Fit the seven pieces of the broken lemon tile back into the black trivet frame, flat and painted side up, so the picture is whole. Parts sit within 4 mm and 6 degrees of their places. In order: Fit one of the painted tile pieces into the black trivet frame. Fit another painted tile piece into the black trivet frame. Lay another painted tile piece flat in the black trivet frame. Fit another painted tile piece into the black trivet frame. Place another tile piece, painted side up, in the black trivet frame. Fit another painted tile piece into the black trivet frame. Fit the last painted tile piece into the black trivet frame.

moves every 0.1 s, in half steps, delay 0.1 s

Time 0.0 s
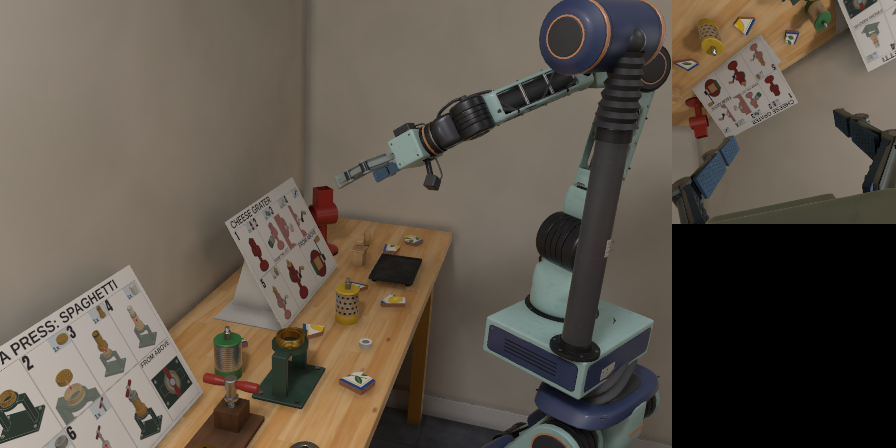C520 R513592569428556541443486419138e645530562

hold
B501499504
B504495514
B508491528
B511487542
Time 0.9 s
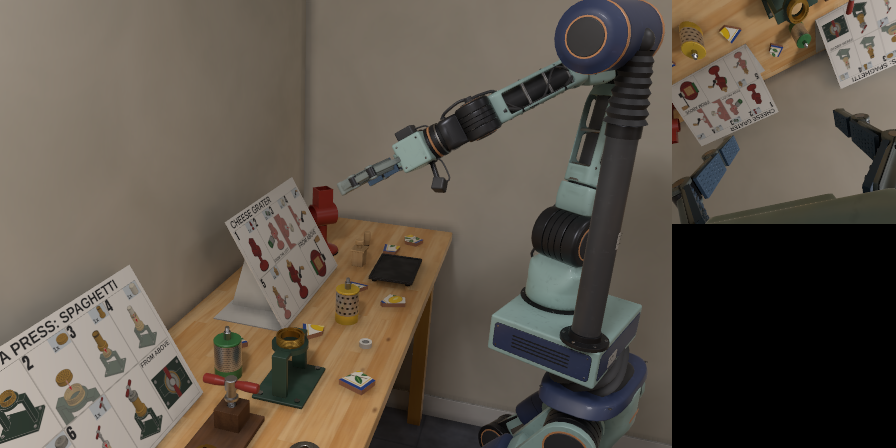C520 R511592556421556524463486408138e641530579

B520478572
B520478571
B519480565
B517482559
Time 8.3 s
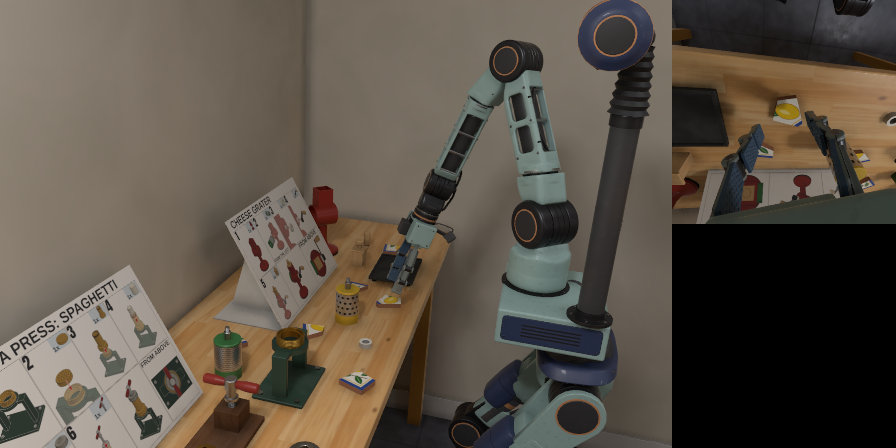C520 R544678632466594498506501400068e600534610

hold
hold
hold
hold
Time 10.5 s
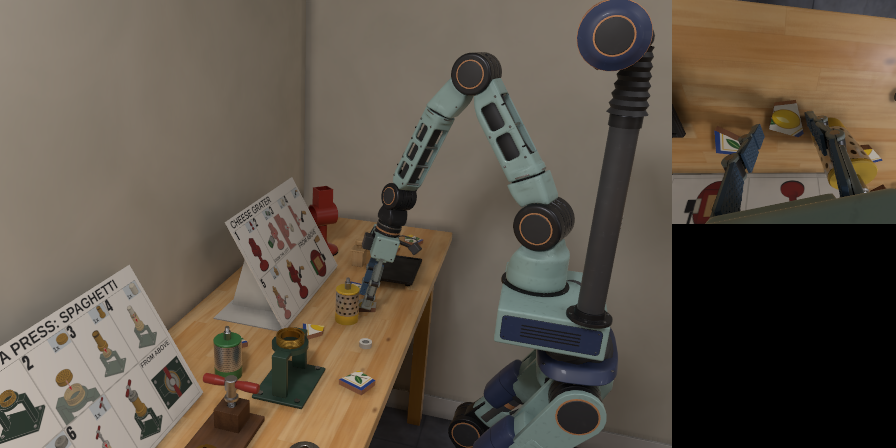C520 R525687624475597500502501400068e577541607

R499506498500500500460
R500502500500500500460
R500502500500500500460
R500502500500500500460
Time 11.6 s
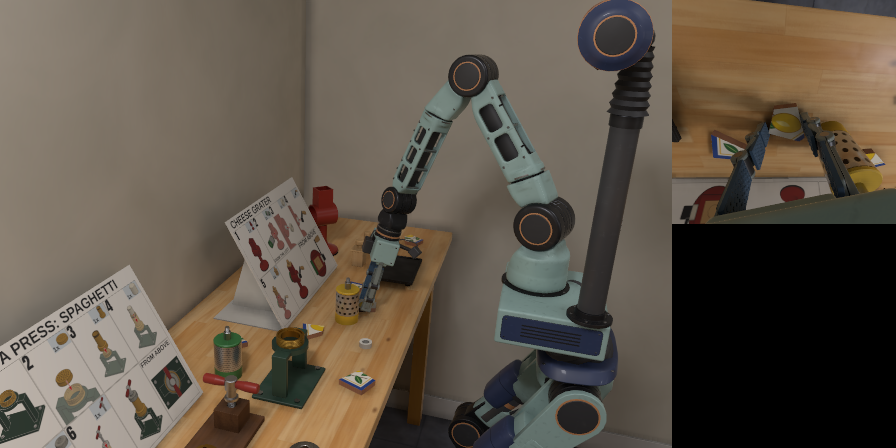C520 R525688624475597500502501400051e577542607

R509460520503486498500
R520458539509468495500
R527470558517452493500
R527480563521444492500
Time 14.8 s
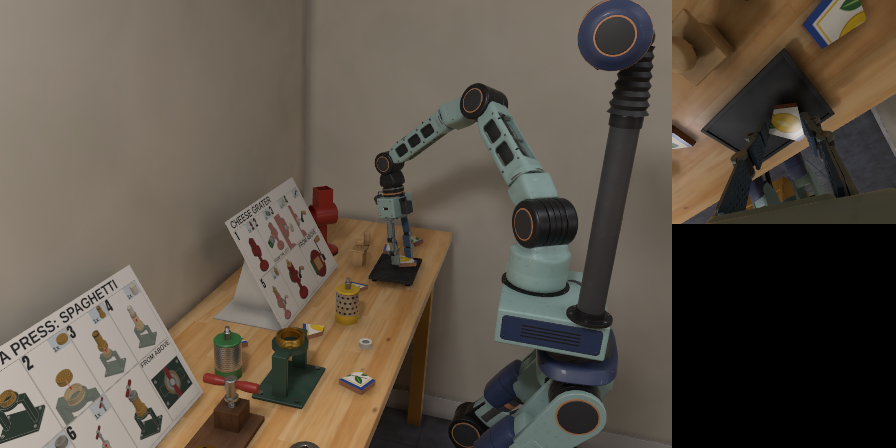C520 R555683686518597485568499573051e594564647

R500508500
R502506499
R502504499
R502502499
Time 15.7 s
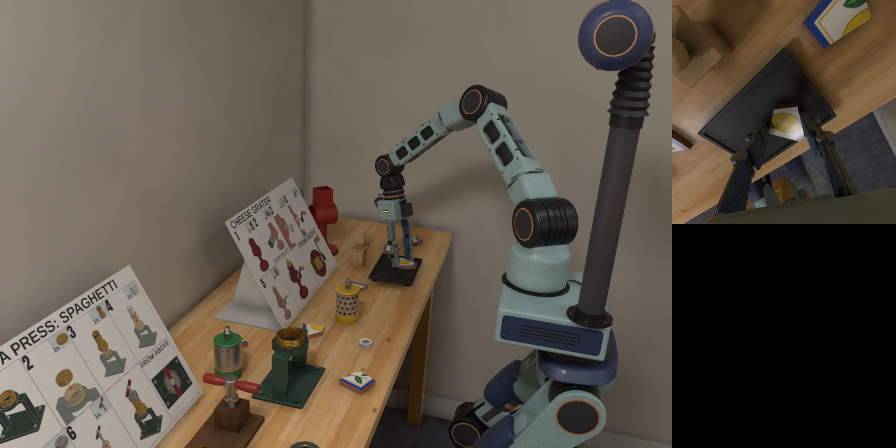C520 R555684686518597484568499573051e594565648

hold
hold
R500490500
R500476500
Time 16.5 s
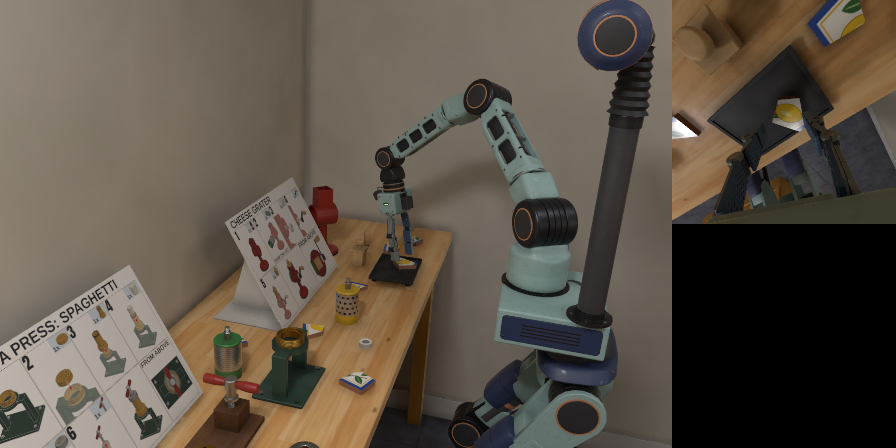C520 R553676683517598486564500577064e596559644

R446434423517456522500
R445440421521452525500
R444448419521450525500
R443456417520446523500
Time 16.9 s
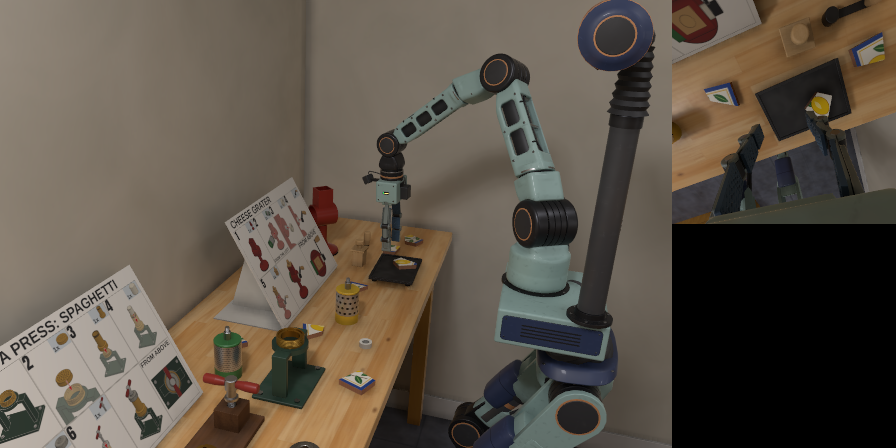C520 R541661665500600506532494594069e602539621

R444464419518444520500e523462431
R443468417516444516500e520472442
R440474417514442513500
R439482415511440507500
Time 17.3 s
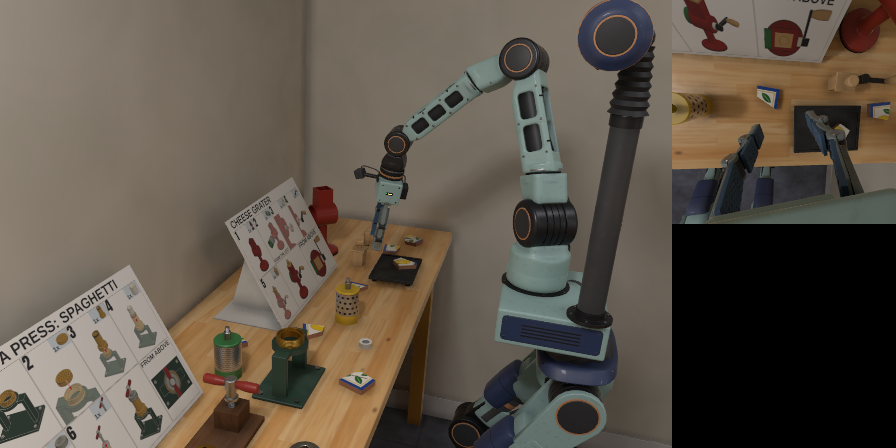C520 R530654649484597516497483599069e605533609

R437486411509440504500
R437488411508440498500
R436490410508438493500
R438494413509440488500
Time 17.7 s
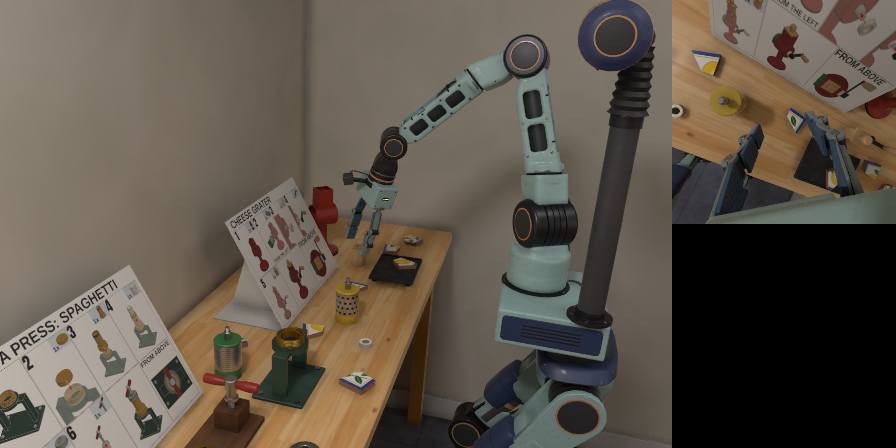C520 R517650630474596515455475586069e604532605

R440496412512442484500e446524531
R438496413512444481500
R437502411515446478500
R440512412518448476500
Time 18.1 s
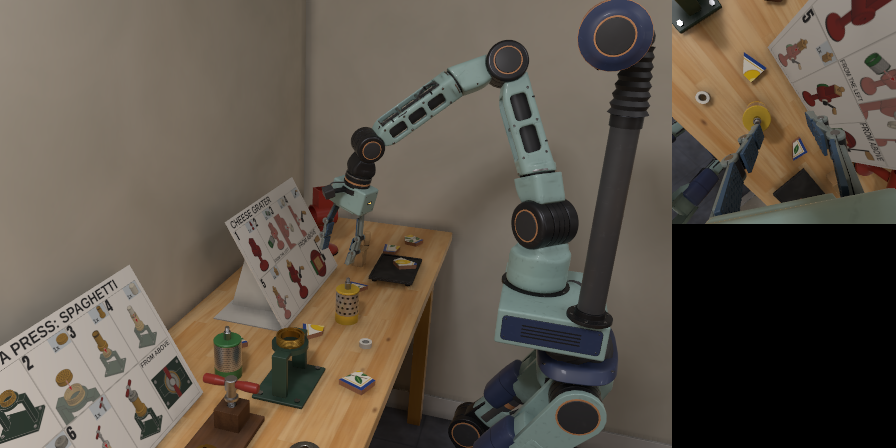C520 R503649610480597512419477554069e592536610

R447534415523450475500
R458564432525452476500
R474588455524456477500
R493600483521464481500e419564487
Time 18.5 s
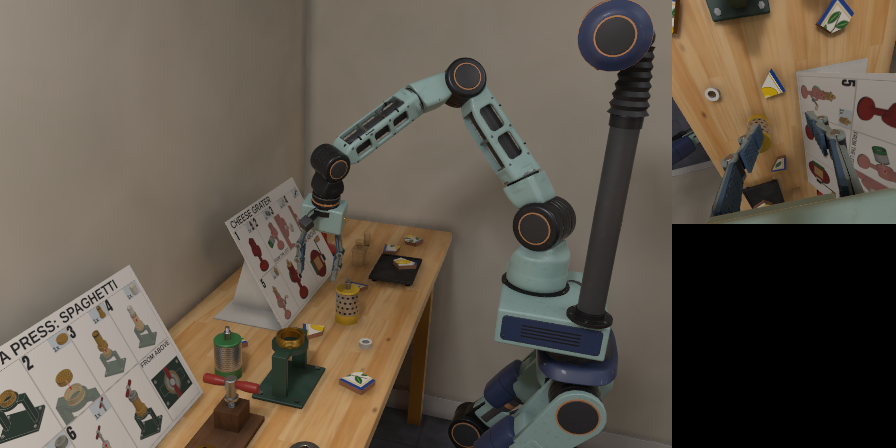C520 R492656593493597523402489517069e567548609

R504590500514472488500
R506568503508480493500
R505542501503488498500
R502518499
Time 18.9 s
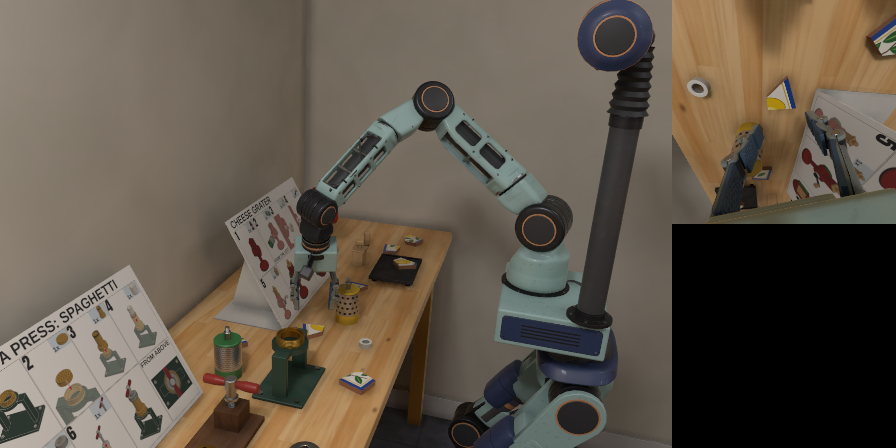C520 R491675591498594534400500494069e553560606

hold
hold
hold
R499524503500502500500
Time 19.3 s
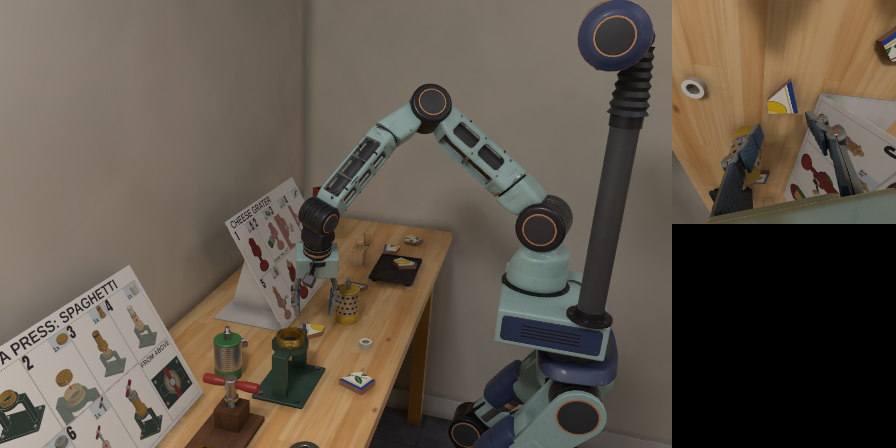C520 R491678591497594534400500492069e553561606

R498546504500504500500
R498546501
R500532500
R500516500
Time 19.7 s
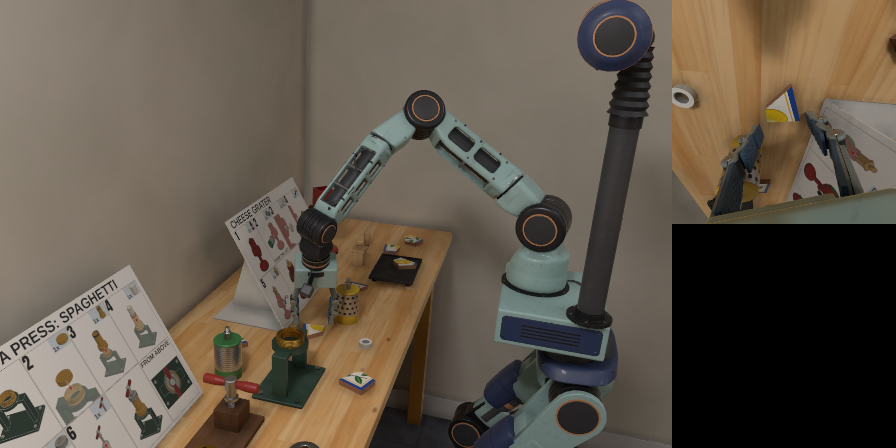C520 R491685591498594534400500494069e549565606

R500508500500500500460
R500502500500500500460
R500502500500500500460
R500500500500500500460
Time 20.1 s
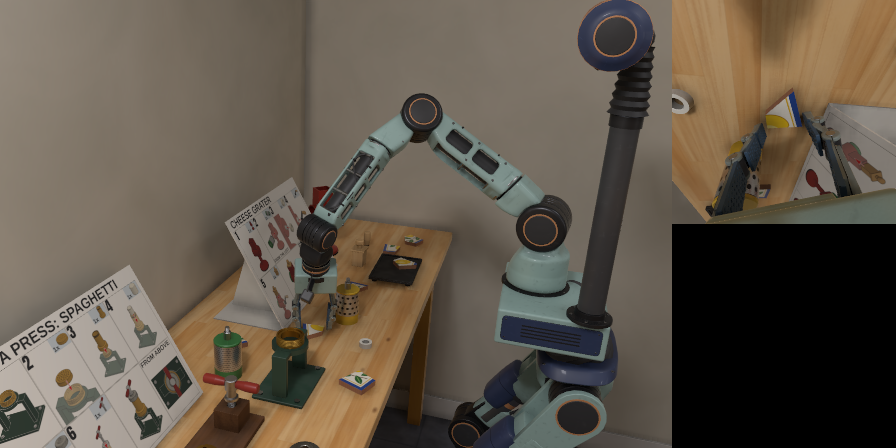C520 R491687591498594534400500494056e548566605

R500500500500500500490
R500500500500500500490
R500500500500500500490
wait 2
R499474498498504501500
R501444495498510504500e524470505
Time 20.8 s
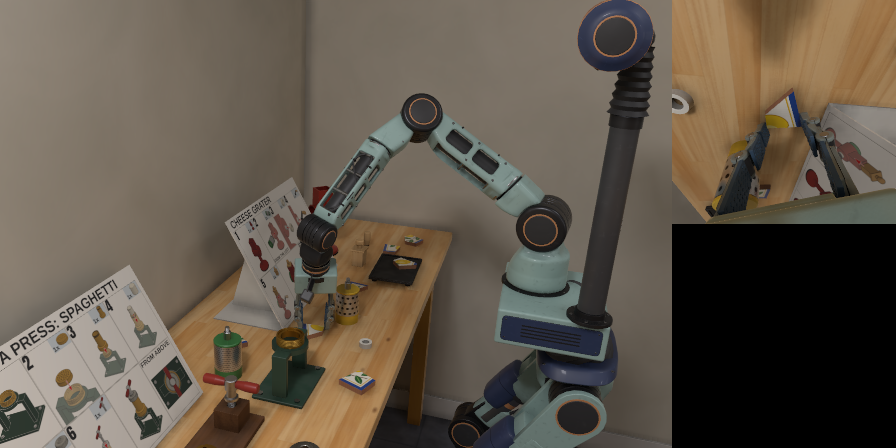C520 R491687591498594534400500494051e548566605

R502416480491526512500e541452504
R500402468484540521500e556438500
R502400464479548524500
R507410468476550523500
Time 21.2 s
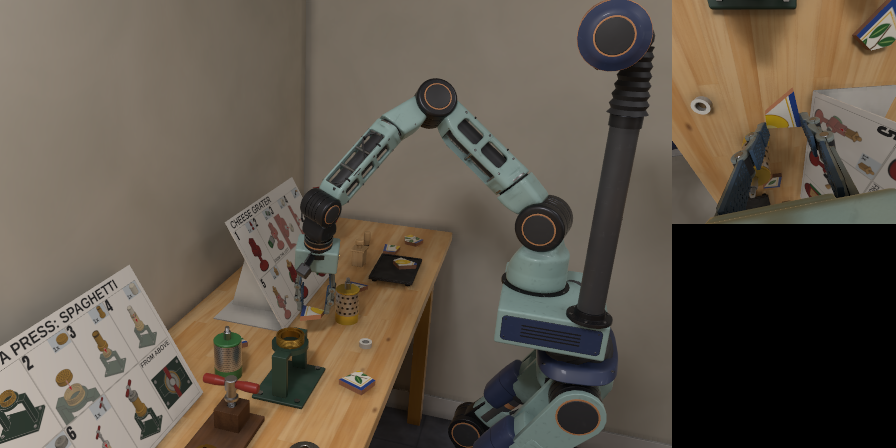C520 R491668586493596527402488517051e561552606

R519420493475554524500
R534434522475556524500
R541454548475556521500
R540472562476556518500
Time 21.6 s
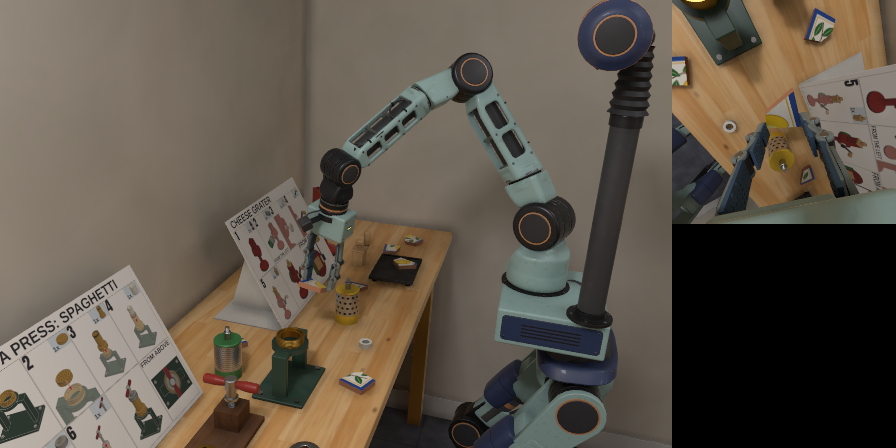C520 R495654586484598515417479552051e576541605

R542486568479558516500
R541494571481560515500
R540498569484560512500
R540498569486562508500
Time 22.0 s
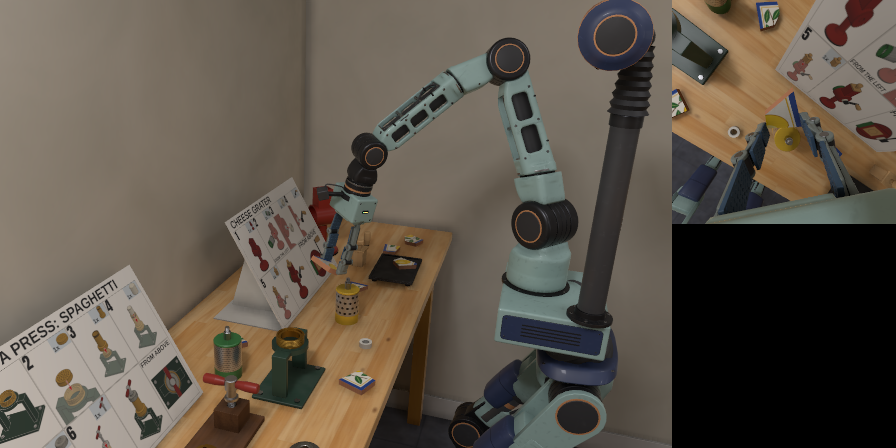C520 R505650602474596507456482588051e597532602

R539498568488562507500
R539500568490562506500e528492484
R539500568490562506500
R539502568489562504500
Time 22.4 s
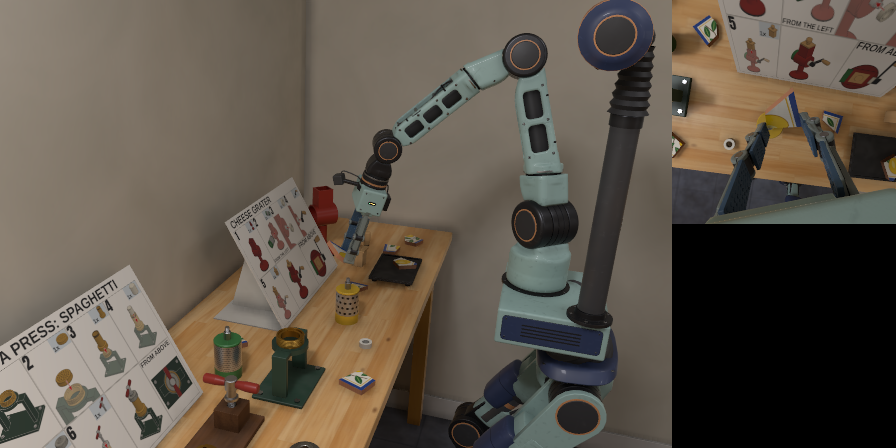C520 R513649615473596510496489599051e602530599

R539502568488562503500
R541506567487562501500
R542508568484562500500
R541510564484562500500
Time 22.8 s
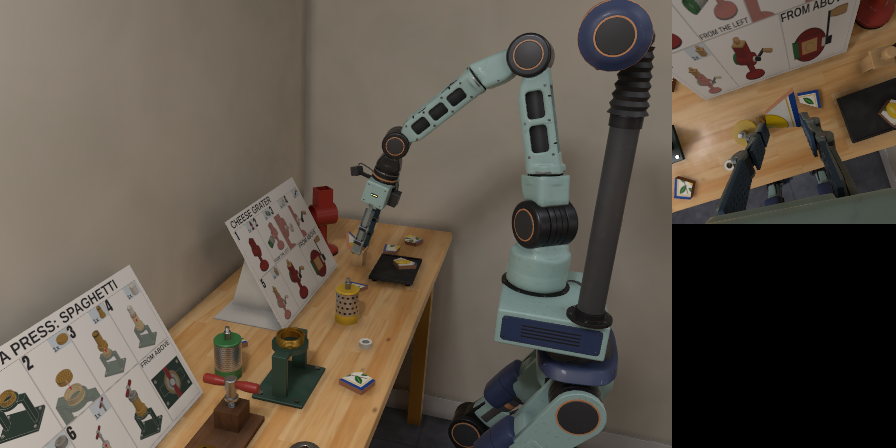C520 R522650630476596513543499590051e604530598

R543516563480560498500
R545518562477558497500
R546522564474558494500
R546526559473556493500e503524565
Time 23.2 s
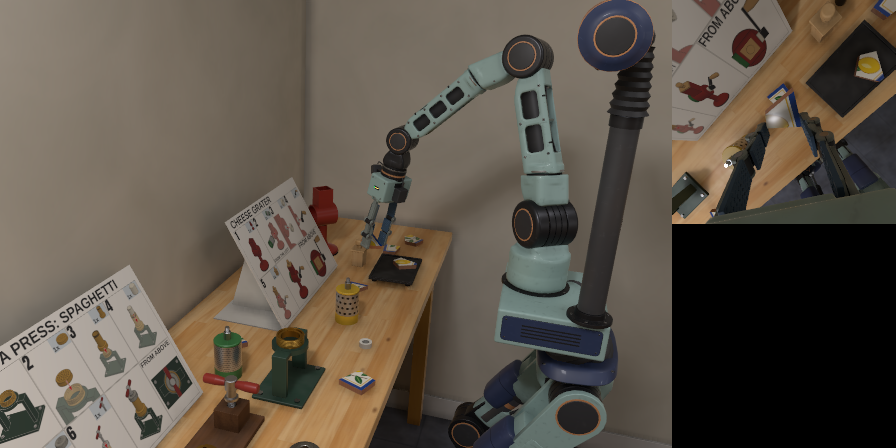C520 R531653644482598507579510561051e605531604

R547534558470556492500
R548538555470554492500
R548544555468552488500
R551550556467550487500
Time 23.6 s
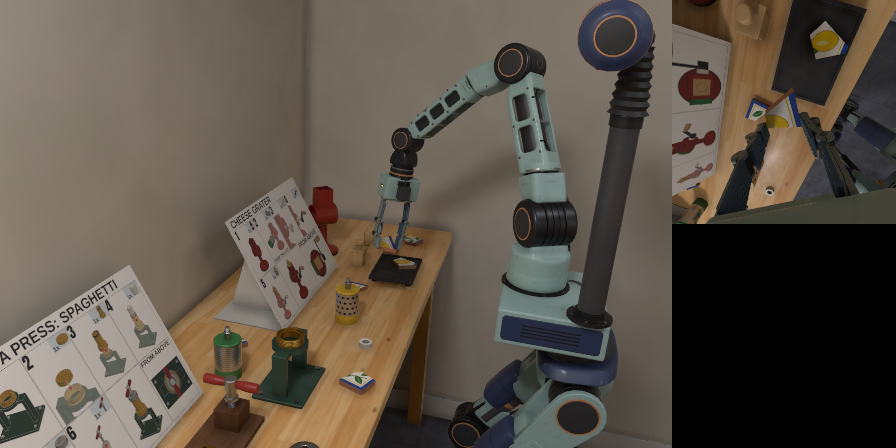C520 R542660657487599491597515519051e605538620

R554560557469550486500
R549564553472546488500
R535560537483532491500
R519550521492520493500
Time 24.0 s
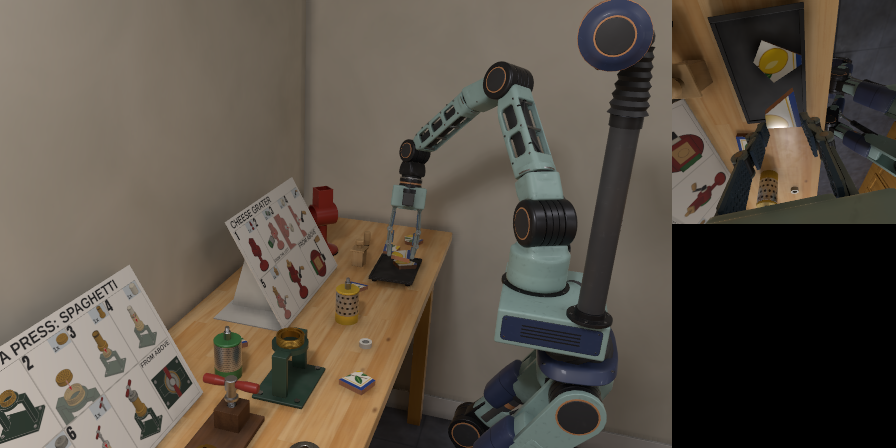C520 R553673669489595471598505480051e605551638

R507526508
hold
hold
R500500500500500500500
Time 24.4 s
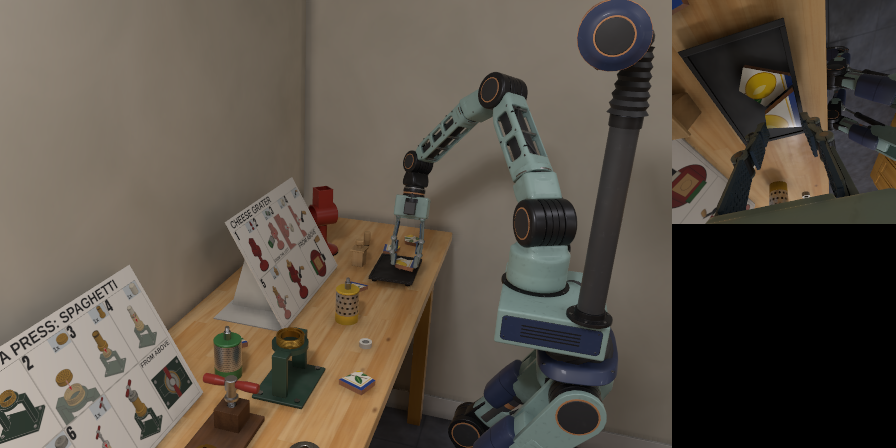C520 R555680672490594468596501471051e604556643

hold
hold
R502500499
R502504499
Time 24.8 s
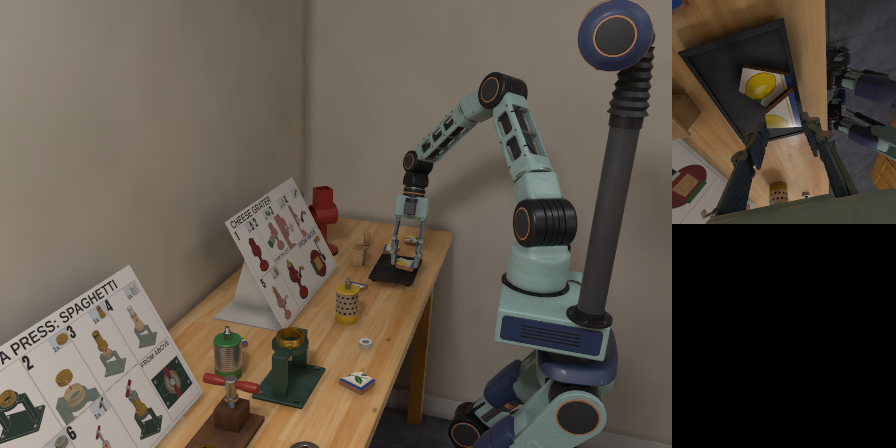C520 R555680672490594468596501471051e604556643

R500508500
R500512500497502499500
R498510501
R498510501500500500500
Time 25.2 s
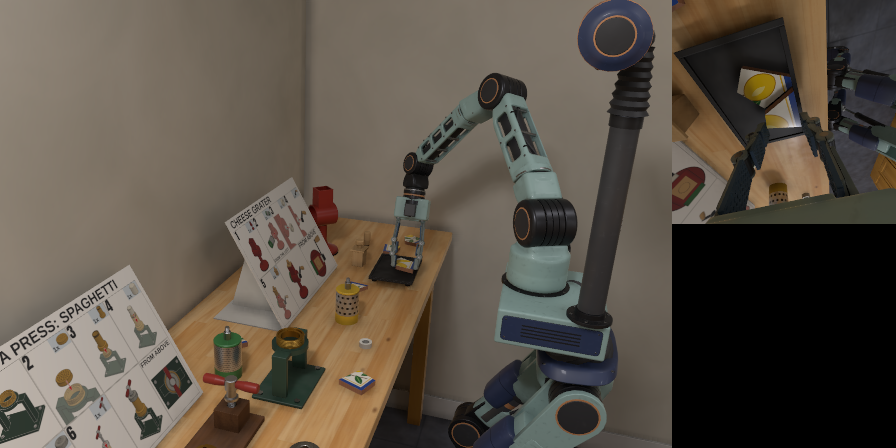C520 R556681672490594467596500471051e604557644

R498508501
R500508500
R503506501
R504504500
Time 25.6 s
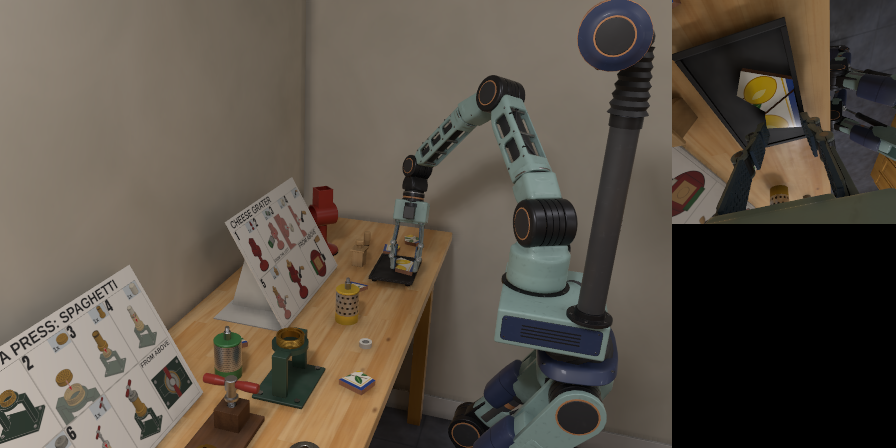C520 R555683672490594467596500471051e603558645

R503504501
hold
R500502500
hold
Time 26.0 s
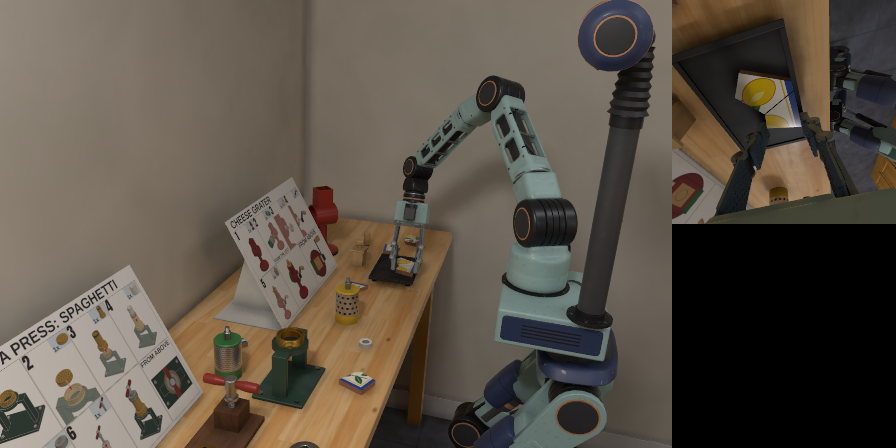C520 R556684672490594467596500471051e603559645

hold
R500502500500500500510
R500502500500500500506
hold
hold
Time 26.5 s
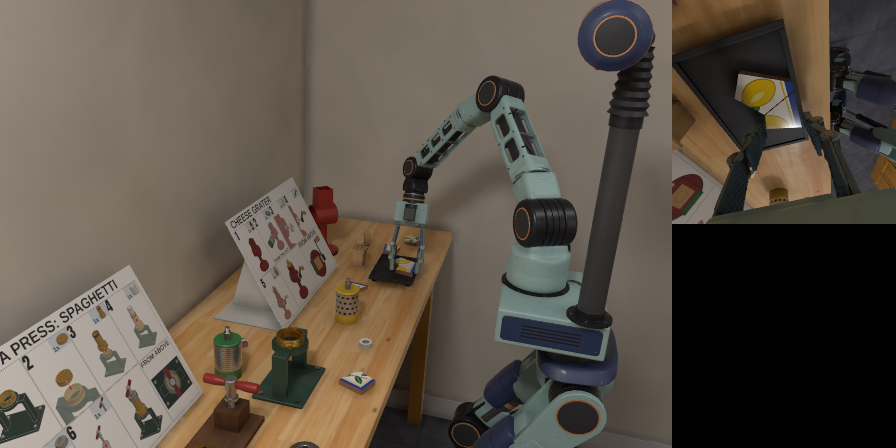C520 R556684672490594468596500470057e603559645

R500492500
R500478500
R497466511504510500521e510480485
R495464531511526496500
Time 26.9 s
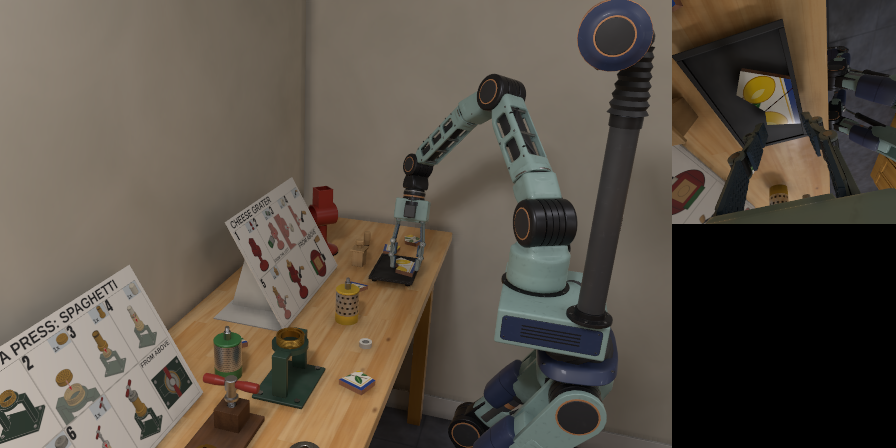C520 R555680673489594469595500468057e604556643

R493470548522540494500
R489482557529550495500
R488490560530554496500
R491494561528556500500
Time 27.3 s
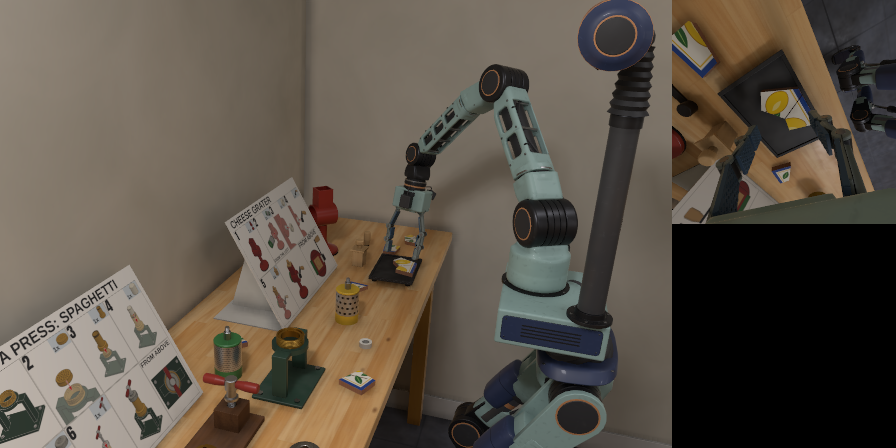C520 R554676683486598489581505441078e602551637

R491494561524560502500
R491494561516562504500
R488498560506562506500
R488500560498562508500e482520517
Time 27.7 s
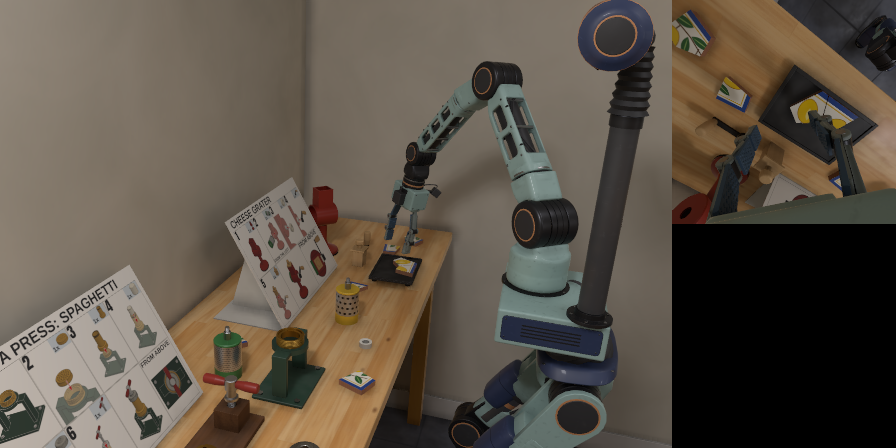C520 R552674696484598510547517413078e597548632

R488500560490560510500e487528526
R492500562485560511500e485536534
R489502564483558510500e485542538
R487506565484556512500
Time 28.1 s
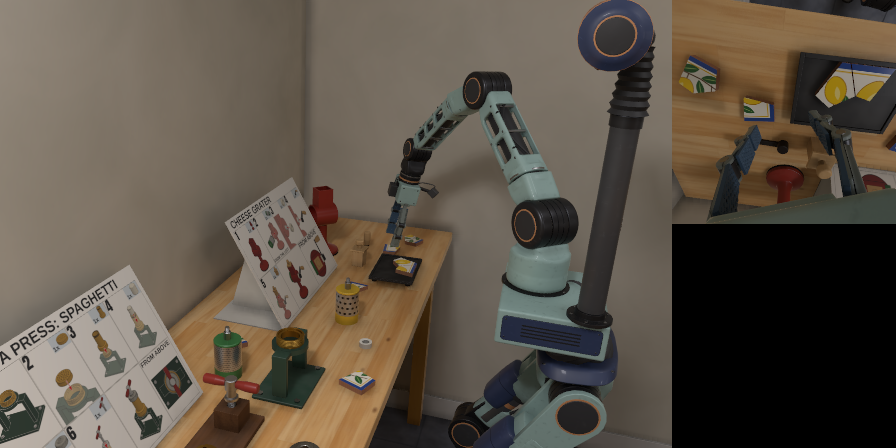C520 R549674709481598509502509400078e593554637

R488512560489546509500
R490516547495534507500
R494514529499520505500
R499508514501508502500
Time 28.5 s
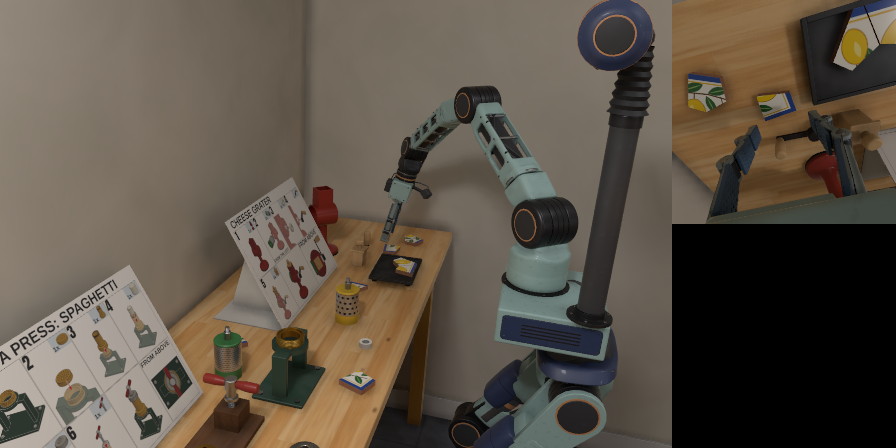C520 R547677722477597507469500405078e589565646

hold
hold
hold
R499524498
